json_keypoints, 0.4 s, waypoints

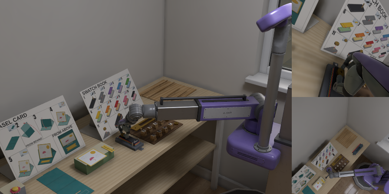R 634 453 30, 0 1 -100, 93 -37 0, 3, tips 17 31 104, 18 66 104, 7 32 73, -8 29 66, -17 31 58. Base. Camera -493 1775 1135, 53 -72 -45, -81 -59 0
{"arm": {"points": [633.7, 452.0, 150.0, 623.3, 456.9, 30.0, 644.6, 448.3, 30.0], "thumb": [17.1, 31.0, 103.7], "index": [17.9, 65.7, 104.2], "middle": [6.7, 32.2, 72.5], "ring": [-8.1, 29.3, 65.8], "little": [-17.2, 31.2, 58.5]}, "base": [0.0, 0.0, 0.000]}

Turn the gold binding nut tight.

{"arm": {"points": [632.1, 455.3, 150.0, 629.2, 463.7, 29.9, 636.3, 444.6, 30.1], "thumb": [18.0, 35.0, 102.5], "index": [17.9, 62.9, 103.2], "middle": [6.7, 32.1, 73.3], "ring": [-8.6, 29.3, 64.0], "little": [-15.6, 30.4, 60.4]}, "base": [0.2, -0.2, 0.000]}
